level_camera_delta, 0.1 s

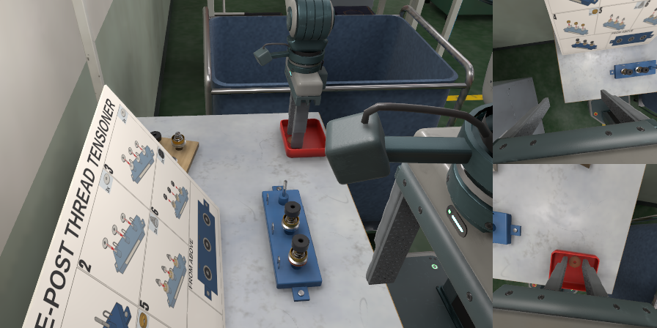R 119 536 712, 0 100 0, -9 0 100, 37. L 137 310 142, 0 100 0, -11 0 99, 128. Base. Camera 555, 2 66 75, 100 -2 0

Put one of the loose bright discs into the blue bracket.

R492467499500501500500 L500500500 B500500500
